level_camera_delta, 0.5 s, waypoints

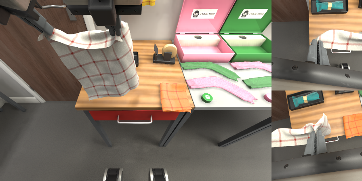R -47 127 276, 0 84 55, 100 0 1, 3. L -204 124 275, -1 84 55, 97 14 -21, 3. Base. Head 0 52. Camera 1250, 0 79 62, 100 0 0

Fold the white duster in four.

R500501503501500500497 L500501503501500500501
